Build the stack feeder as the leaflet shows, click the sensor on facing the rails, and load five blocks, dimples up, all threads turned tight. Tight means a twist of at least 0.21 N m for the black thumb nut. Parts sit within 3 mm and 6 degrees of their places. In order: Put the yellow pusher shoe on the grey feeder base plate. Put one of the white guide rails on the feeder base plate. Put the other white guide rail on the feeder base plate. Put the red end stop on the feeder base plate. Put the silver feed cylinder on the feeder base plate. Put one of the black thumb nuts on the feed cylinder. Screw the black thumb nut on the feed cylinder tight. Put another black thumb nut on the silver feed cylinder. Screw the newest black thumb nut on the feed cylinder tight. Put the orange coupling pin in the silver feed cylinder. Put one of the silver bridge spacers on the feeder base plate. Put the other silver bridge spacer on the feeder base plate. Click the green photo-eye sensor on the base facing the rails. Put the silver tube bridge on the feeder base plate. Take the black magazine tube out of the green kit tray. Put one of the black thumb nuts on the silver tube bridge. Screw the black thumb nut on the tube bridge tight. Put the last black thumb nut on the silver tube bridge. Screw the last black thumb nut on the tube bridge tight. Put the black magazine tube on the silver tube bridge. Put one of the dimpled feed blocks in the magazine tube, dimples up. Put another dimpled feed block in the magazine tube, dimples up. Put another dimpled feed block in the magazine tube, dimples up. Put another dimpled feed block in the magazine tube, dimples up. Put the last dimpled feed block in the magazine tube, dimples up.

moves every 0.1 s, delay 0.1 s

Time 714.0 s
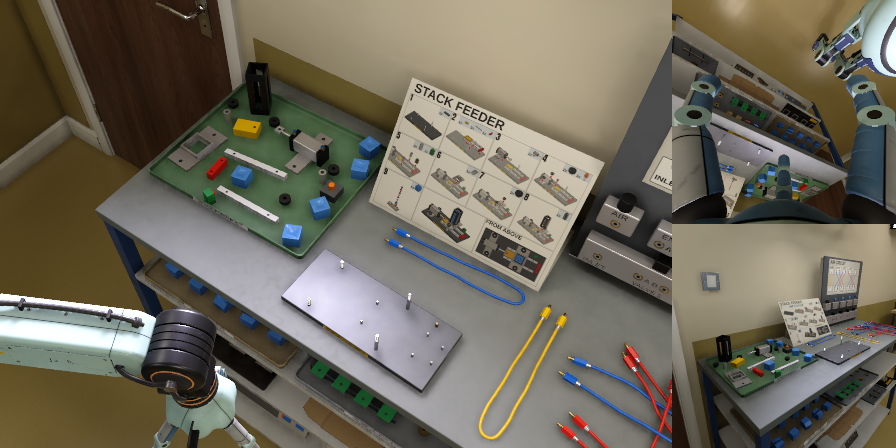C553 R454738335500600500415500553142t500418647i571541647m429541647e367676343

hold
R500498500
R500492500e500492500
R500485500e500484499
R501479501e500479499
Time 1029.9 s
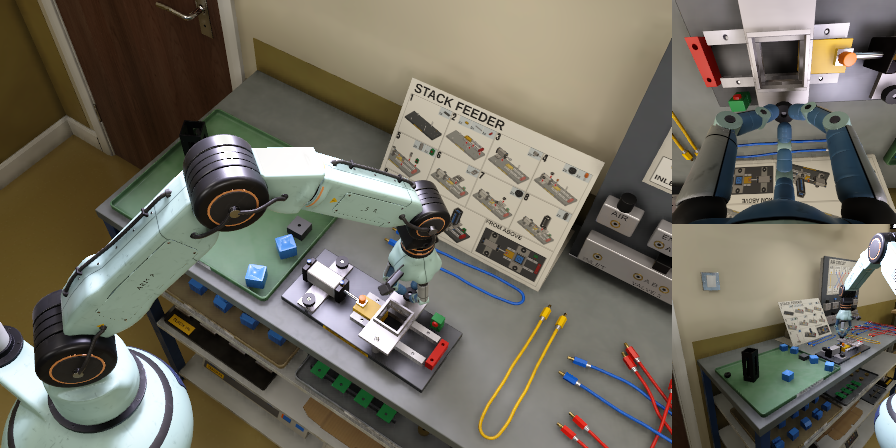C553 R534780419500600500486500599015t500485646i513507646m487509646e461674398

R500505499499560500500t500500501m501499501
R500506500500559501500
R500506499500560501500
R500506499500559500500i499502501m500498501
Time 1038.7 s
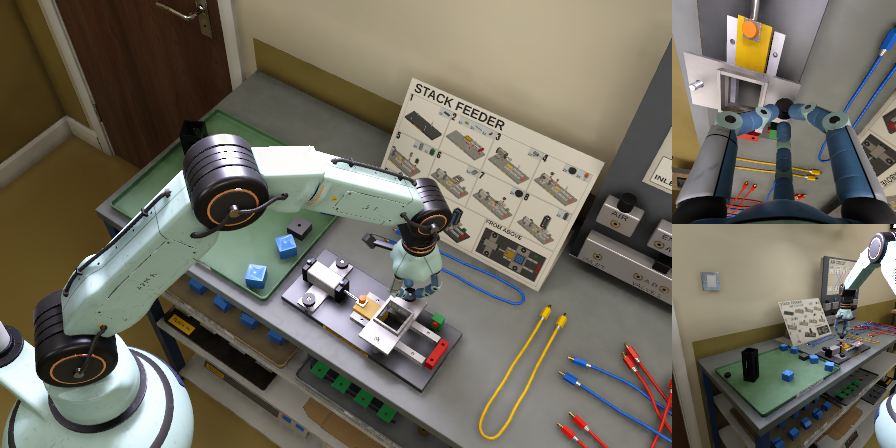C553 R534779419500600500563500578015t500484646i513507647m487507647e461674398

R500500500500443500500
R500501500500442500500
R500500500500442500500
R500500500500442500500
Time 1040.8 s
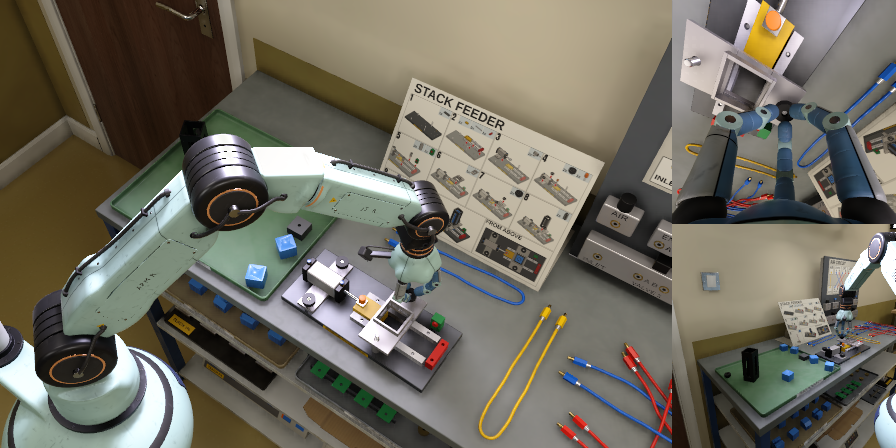C553 R534780419501600500575500567014t500485646i514508647m489508646e461674398

R500506500500560501500m495500503
R499506500501560501500m494500503
R499506500501559501500i498499499
R499506500500560501500m493501503
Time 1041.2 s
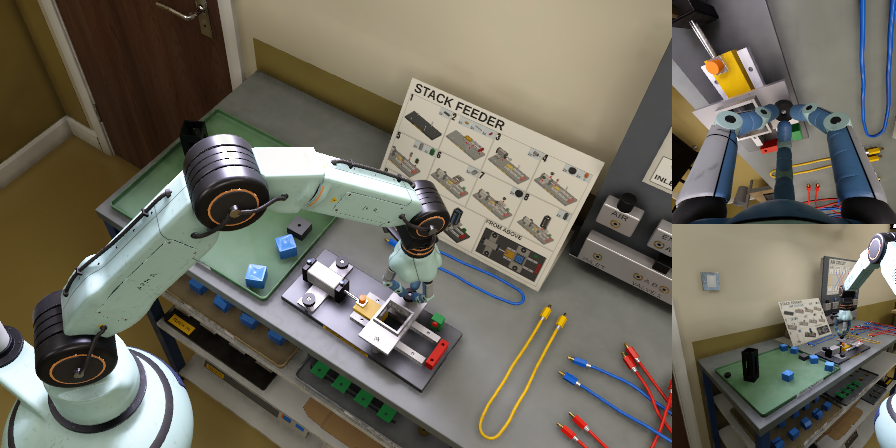C553 R534780419501600499600499495014t500485646i513509647m489507646e461674398

R499506500500560501500i498498499m493501504
R499506500501560500500m492502504
R499506500501559500500
R499506500501559500500m492503504
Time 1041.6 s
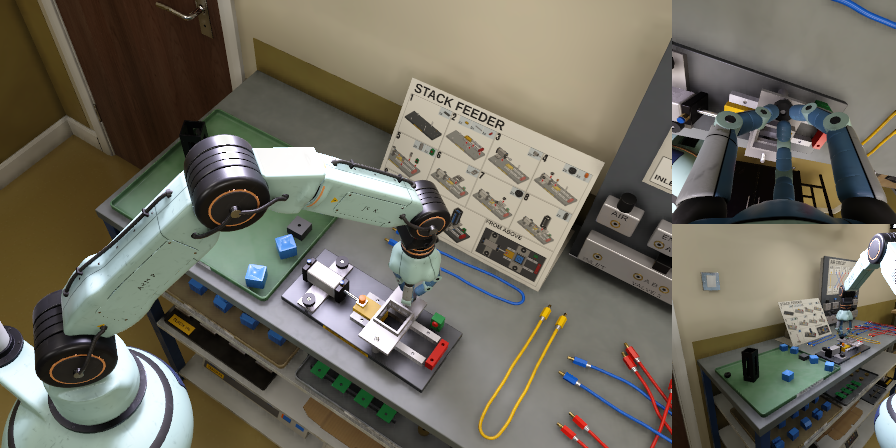C553 R534780418500600499559499419013t500485646i513508646m489506646e461675399

R499506501500559500500m491503504
R500506501500559500500
R500506501501559500500i499499500m490504505
R500506500501559500500i500499500m491504505
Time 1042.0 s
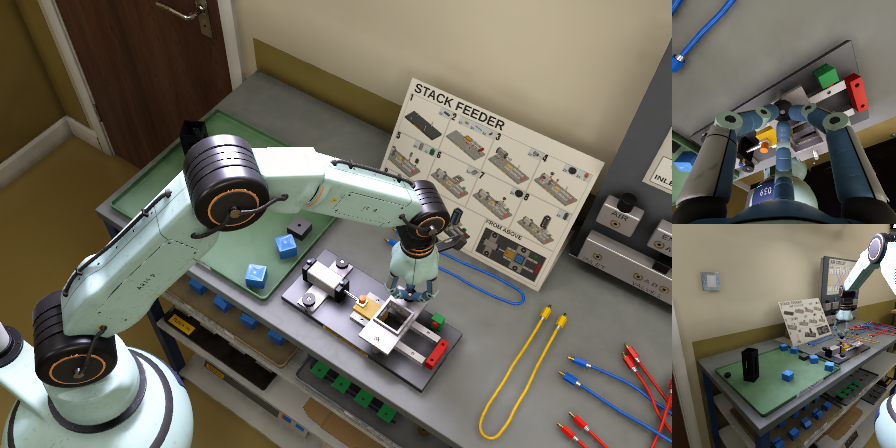C553 R534780418500600499475499403013t500485646i512508646m488506646e461675399

R500505500500555500500m491504505
R500501501500534500500i501500500m490505504
R500496501500509500500m490505504
R500495500500479500500m496502501
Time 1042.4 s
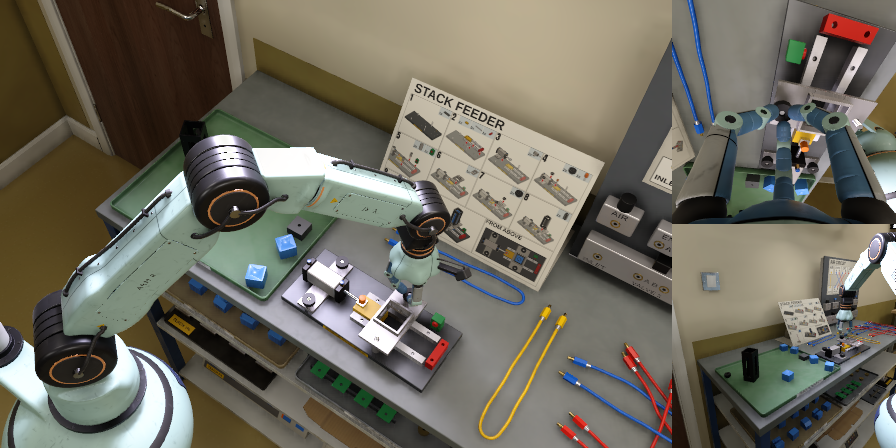C553 R534780418499600500417499445017t500485646i512507646m482509649e461674398

R500497500500455500500m505498498
R500500500500444500500m507497497
R500500500500442500500
R500500500500441500500
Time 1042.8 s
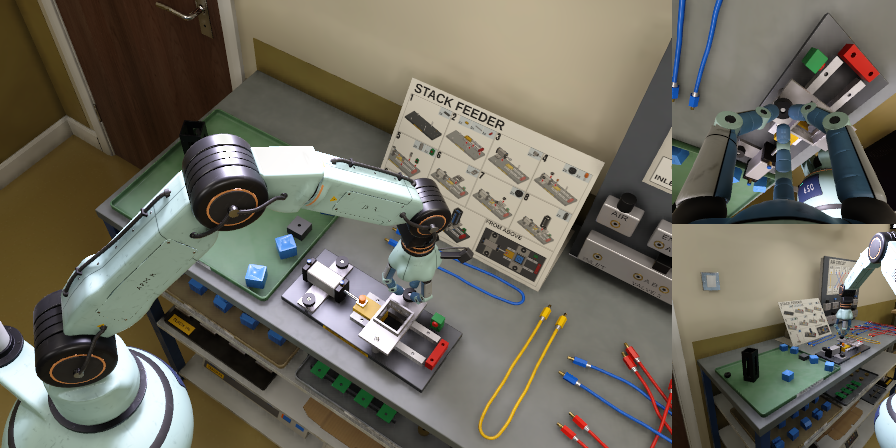C553 R534779419499600500470499405016t500484646i513507646m484508648e461674398

R500500500500442500500
R500500500500442500500
R500500500500442500500
R500501500500441500500
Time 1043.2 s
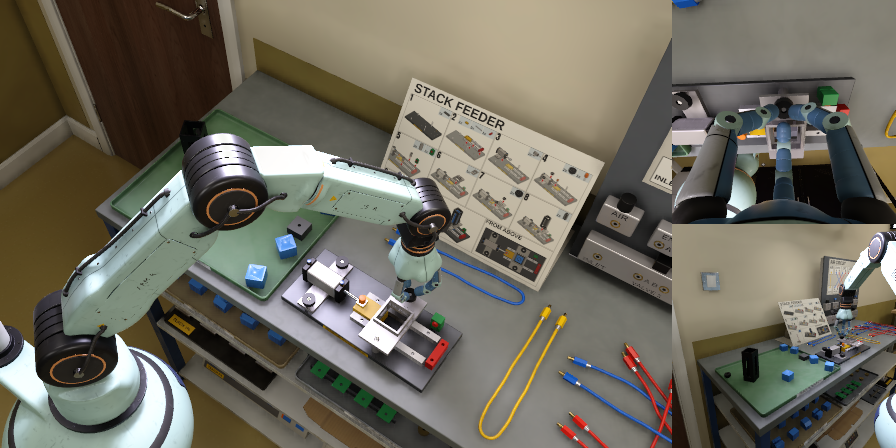C553 R534779419500600499545500411015t500484646i513507646m486508647e461674398

R500501500500442500500
R500500499500442500500
R500500499500443500500
R500500500500441501500
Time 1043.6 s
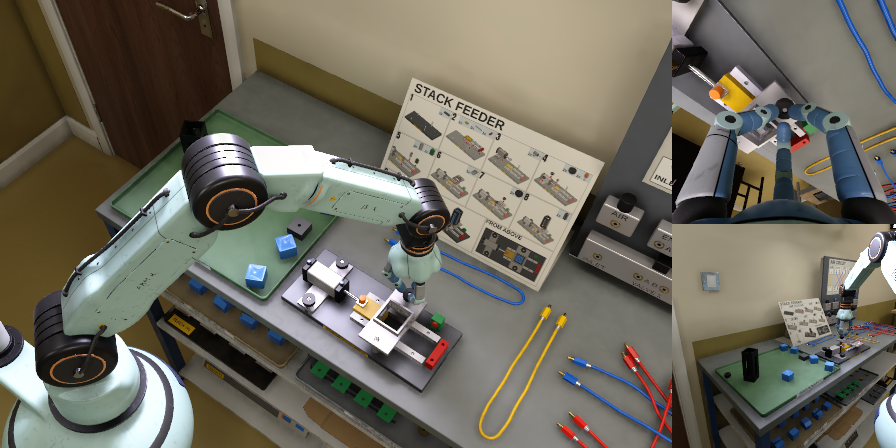C553 R534779418500600500598500478015t500484646i513507646m486508647e460674398

R500500500499441501500
R501500500500442500500
R500500500500442500500
R500500500500441500500
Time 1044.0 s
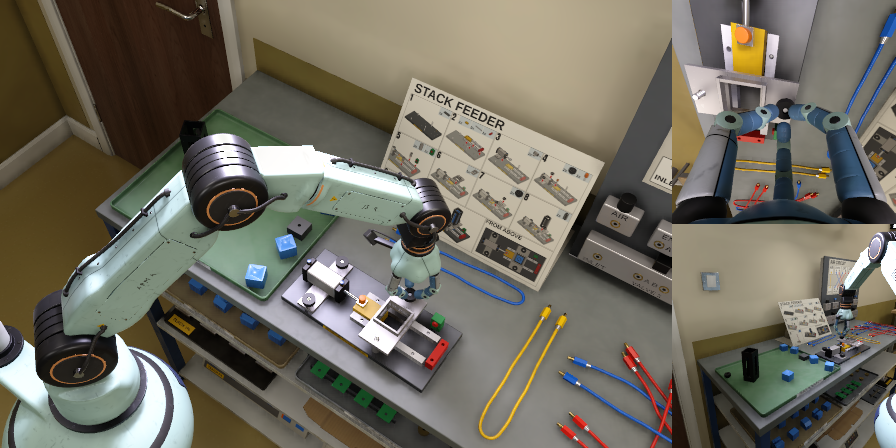C553 R534779418500600500571500570015t500484646i513507646m486508647e461674398

R500500500500442500500
R500501500500443500500
R500500500500441500500
R500500500500442500500
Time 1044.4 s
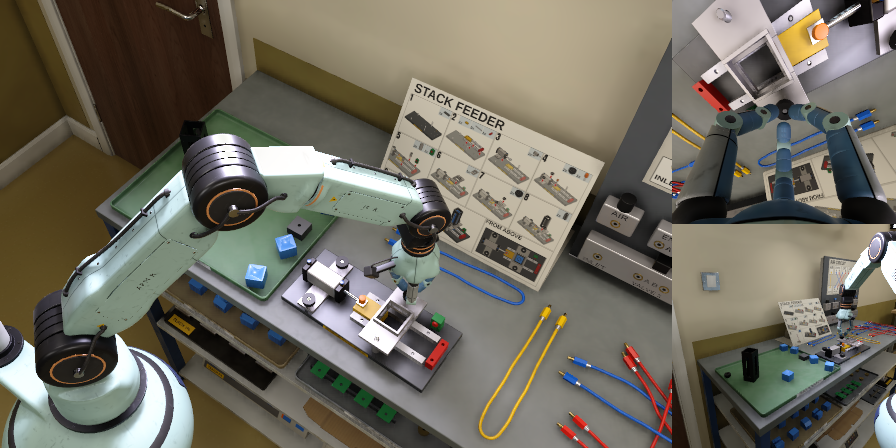C553 R534779418500600500501500600015t500484646i513507646m486508647e461674398

R500501500499447500500
R500506500499467500500
R500510500500488500500
R500508500
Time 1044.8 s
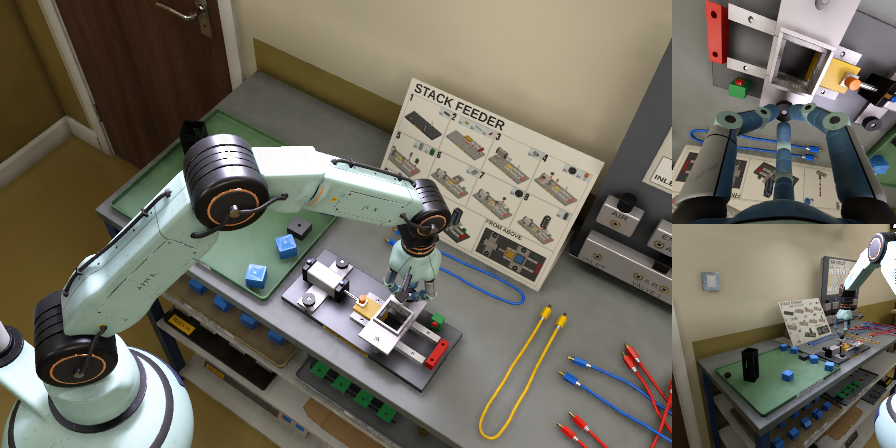C553 R534780418499600499434500575015t500484646i513507646m486508647e461674398

hold
Rm500501501
Ri501501501
R499506499499505500500
R499506499500525500500
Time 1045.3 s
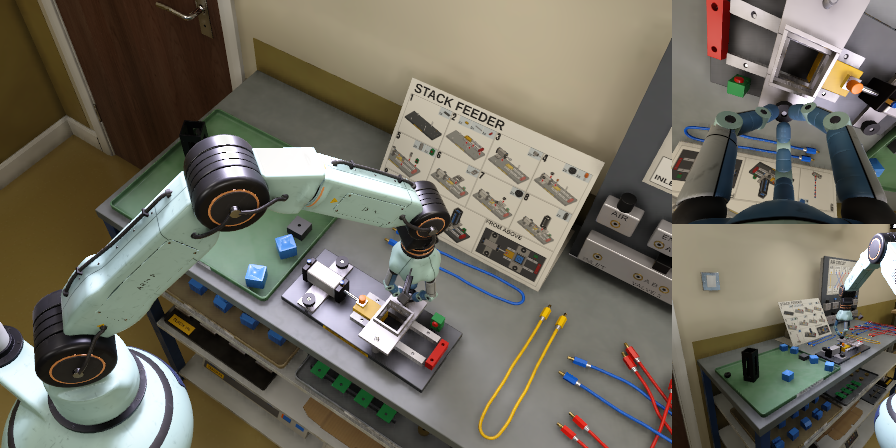C553 R534780419500600500433500574014t500485646i513507646m487507646e461674398

R500506499500547501500i501501502
R500505499500557501500i501503502
R500506500499560501500m500500502
R500506500499560501500i501503502
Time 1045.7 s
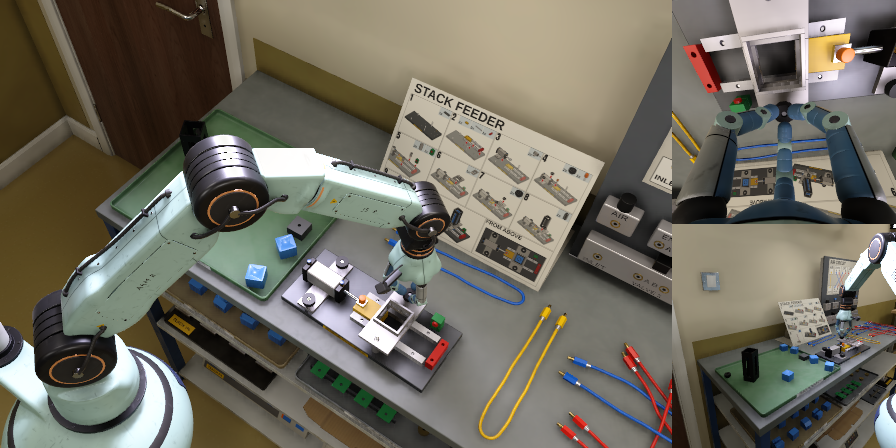C553 R534780419500600500483500599014t500485646i513506646m487508646e461674398

R500506499500559500500
R500506499500559500500i501504502m498499501
R500506499500559501500
R500506500500560501500
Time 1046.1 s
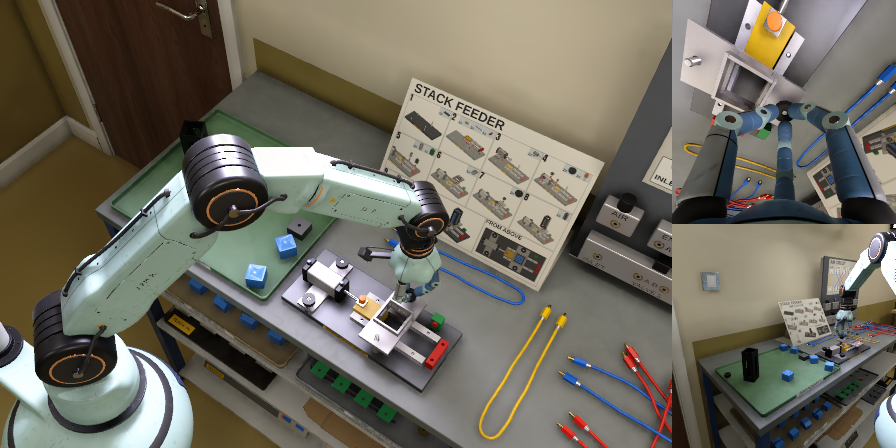C553 R534780419500600500566500575014t500485646i514507647m488508647e461674398

R500506499500559501500i500504501
R500506499500559501500m497500501
R500506499499560501500
R500506499499559501500
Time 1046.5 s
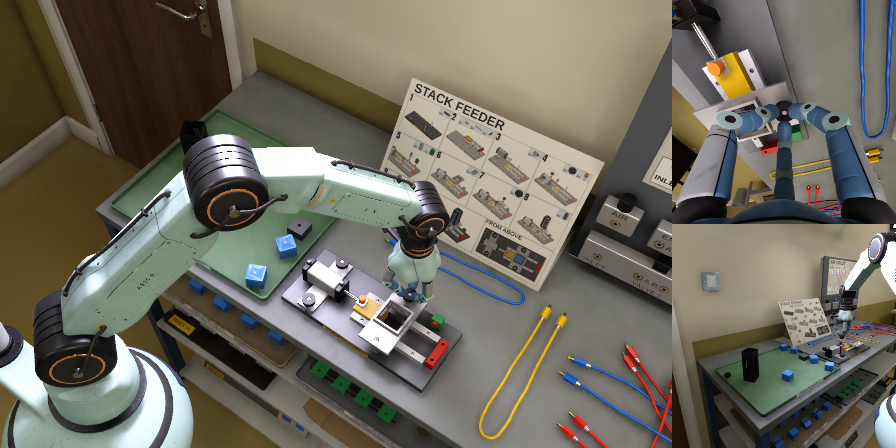C553 R534780419500600500600500495013t500485646i513506646m488507646e461674398

R500506499500560500500i500506502m496500502
R499506499500559500500m495499502
R499506500500559501500
R499505501501560501500i501500500
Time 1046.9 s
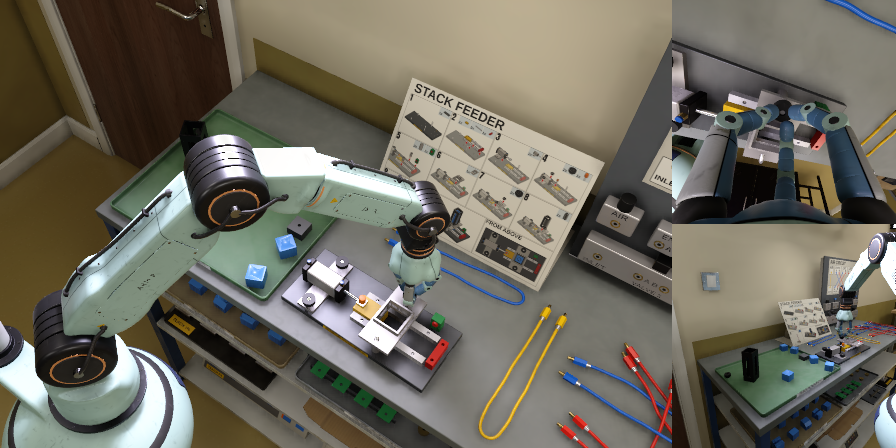C553 R534781418500600499560499420014t500484646i513510647m491510645e461675398

R499505501500560500500i500497499m491497503
R498505501500559500500m490497504
R499505501500560500500i500498499m489497504
R499505501500560500500m488497504
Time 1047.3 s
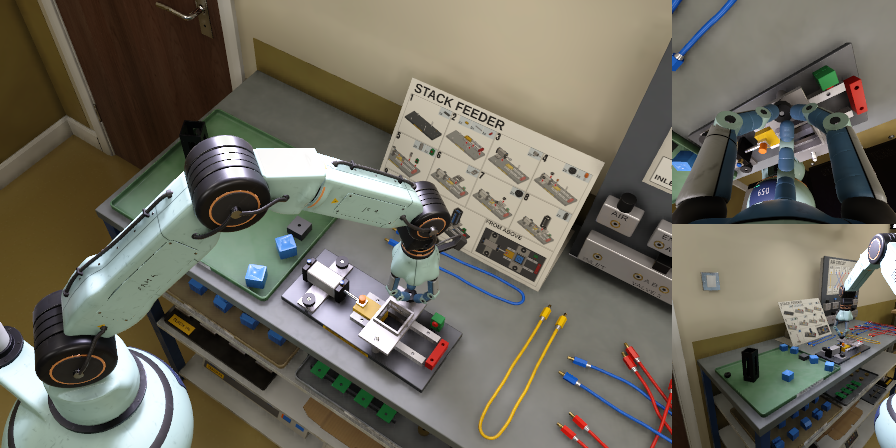C553 R534781418500600499476499403013t500485646i513509647m491509645e461675398

R500505501500556500500m487497504
R500505502500534500500m486497504
R500505502500513500500m486497504
Rm485496504
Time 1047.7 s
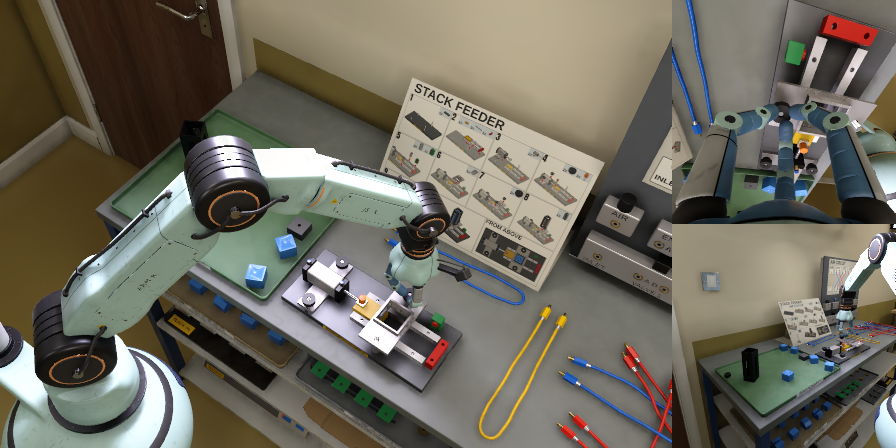C553 R534781418500600499417499444013t500484646i513508647m491509645e461675398

Rt500501501m484496505
Rt500494501i506503500m477500504
R501501502t500491501i507504500m476503504
R501498502501498500500t500489500i506503500m476505503
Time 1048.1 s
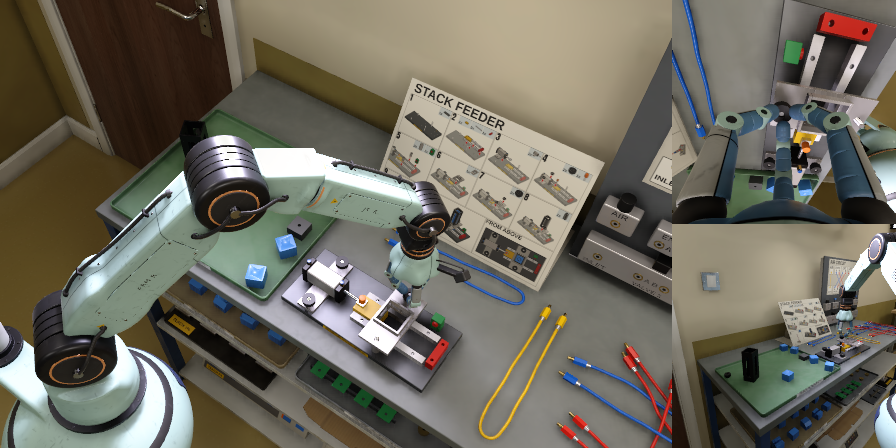C553 R534781418500600499417499445014t500485647i514508646m487506645e461675398

R500497501501483499500t500496499m494506500
R499498500500467499500t500500499m509504498
R500499500499460500500m512502498
R501501500499462500500m509500499
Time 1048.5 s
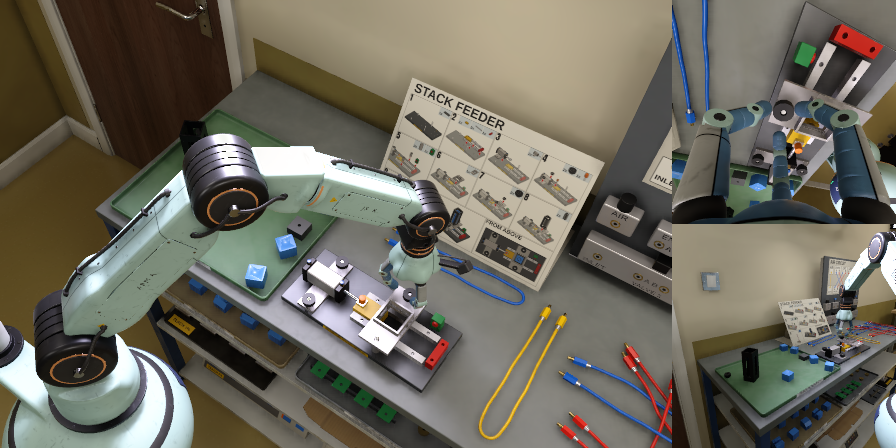C553 R534780419500600500434500425037t500476647i520511647m471512648e461674398

R500508500500477500500
R499513500500492500500
R500510500
hold
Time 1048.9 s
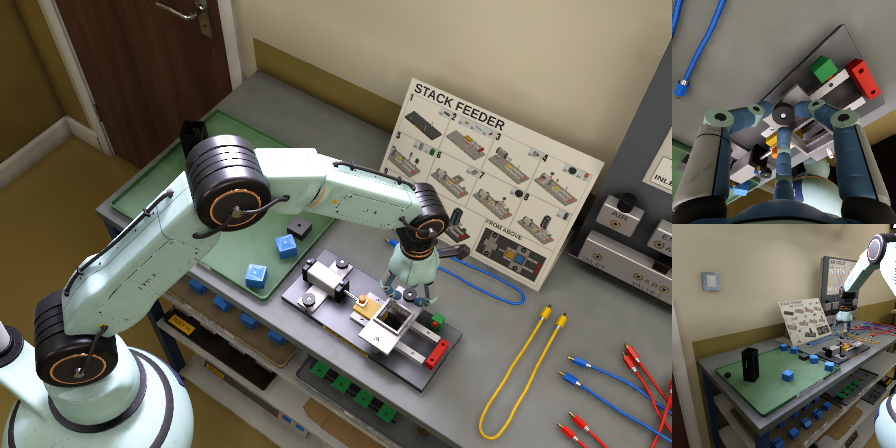C553 R534783419500600499465500406031t500476646i520511647m479512647e462675399

hold
hold
Rt500505500i496498500m505497500
hold
Rt500505500i496498500m505497500
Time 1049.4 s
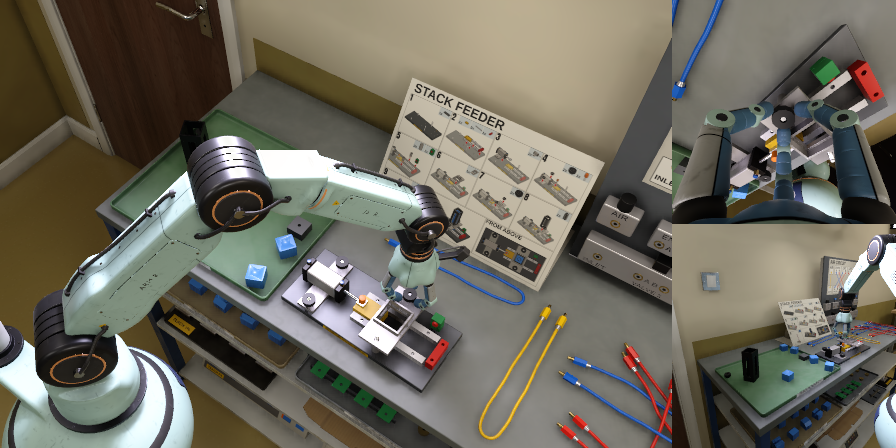C553 R534784419500600499465500406027t500479647i518511647m481510647e462676399

Rt500499500i496497500m501500500
Rt500507497i492495496m510495495
Rt500519490i477487485m524486484
Rt500524487i472484480m529483479
Ri473485481
Ri474486482
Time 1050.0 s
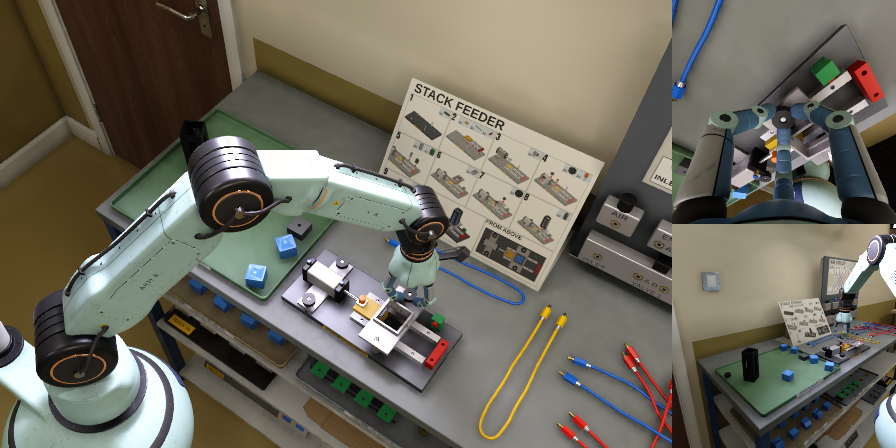C553 R534784419500600499465500406020t500481646i515508646m484509646e462676399

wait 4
R499499500
hold
Rt500523487i472486480m530483478
Rt500526485i469484476m533481474
Rt500529482i466482472m535479470
R499499500500501500500t500530481i465481470m537478468
R499499500500506500500
R499499500500512500500i465482471
R499498500501516500500
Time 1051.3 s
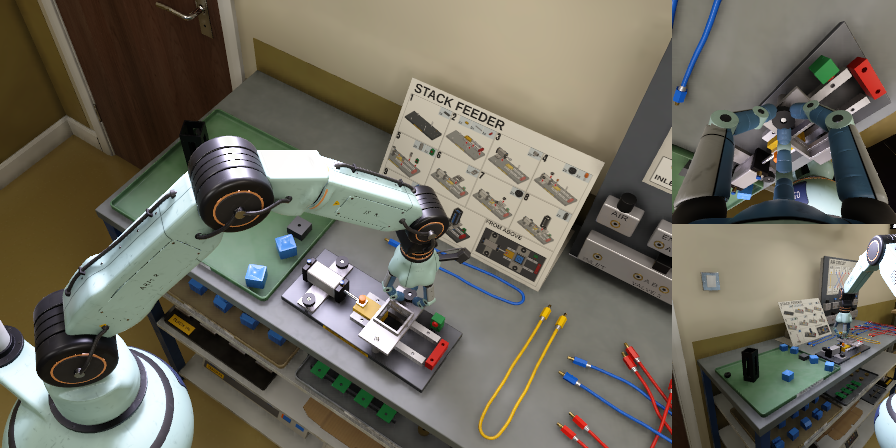C553 R534784419500600499458500409019t500482645i516507645m485510646e462676399

R500498500501516500500
R500499499500516500500t500526484i465487474m531477473
R500498499500516500500t500529482i461486470m533475469
R500498500500516500500i461487470m532474469
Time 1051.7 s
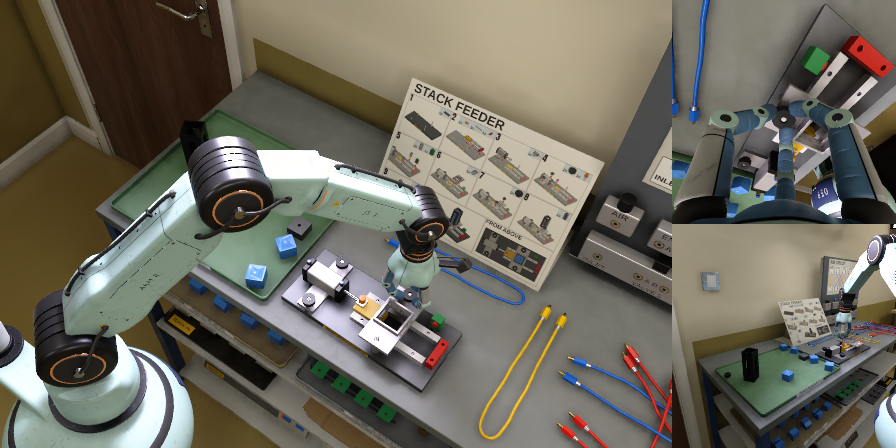C553 R534784419500600500438500422019t500482645i517505645m487511646e462676399

R500499500500516500500
R500498499500517500500i461487470
R500498499500517500500
R500499500500516500500
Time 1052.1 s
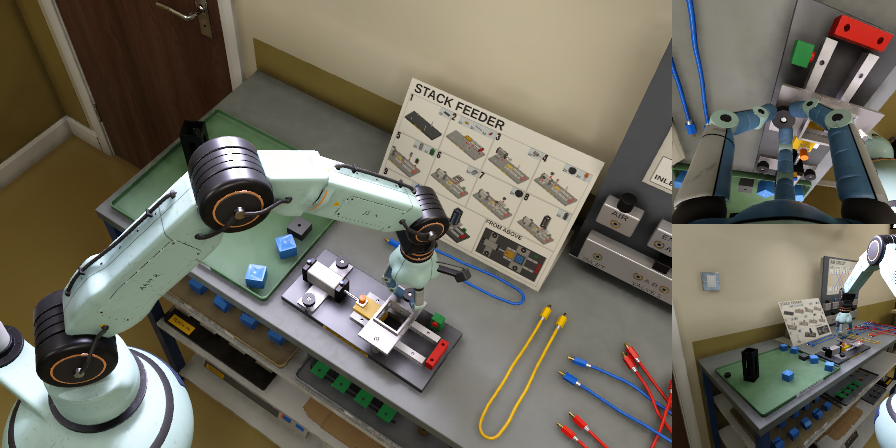C553 R534784419500600500420500440019t500482645i517505645m486511646e462676399

R500498500500515500500i460488470m532473469
R500498500500510500500
hold
Ri460489470m532472469
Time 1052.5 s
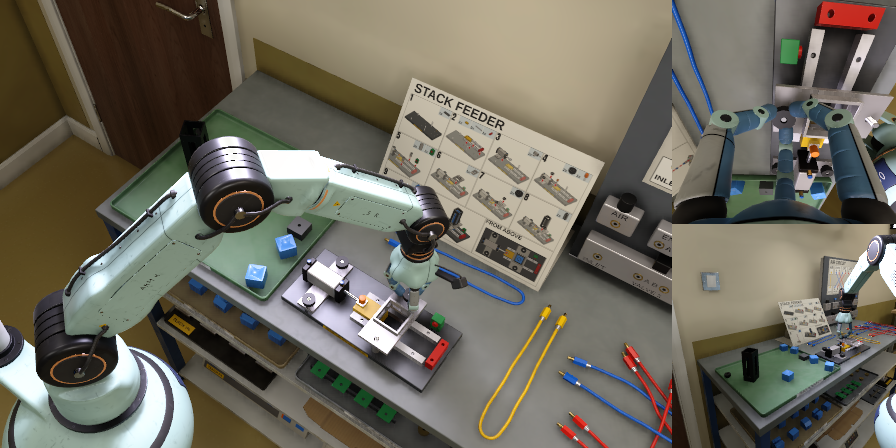C553 R534784419500600500411500454019t500482645i517505645m486511646e462676399

hold
Ri459490470m532471468
hold
hold
R500498500
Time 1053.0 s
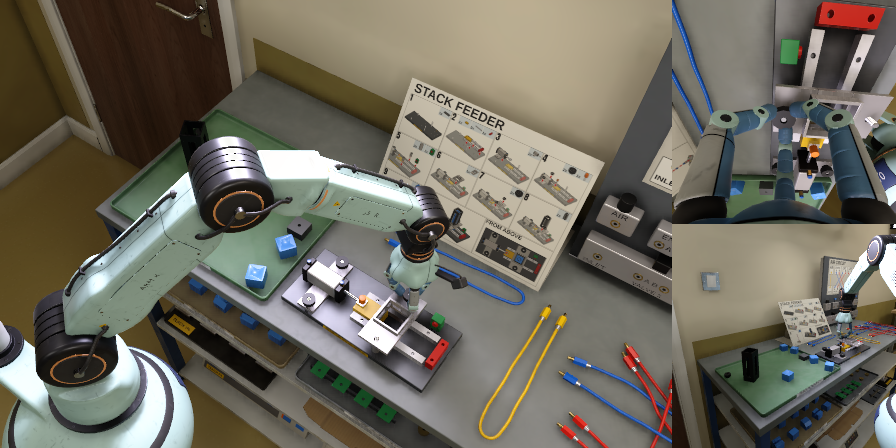C553 R534784419500600500411500454019t500482645i516506646m486510646e462676399

Ri459491470m531471468
hold
hold
Rt500515492i477493487m520485487
Rt500499500i500499500m501500500
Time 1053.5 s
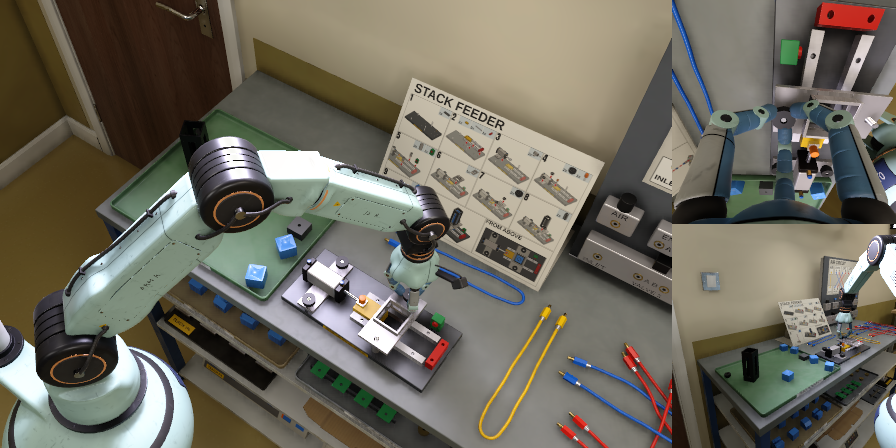C553 R534784419500600500411500454020t500482645i516507646m485510646e462676399

Rt500498500i502501500m499501500
R500498500t500497500i502501500m498501500
hold
hold
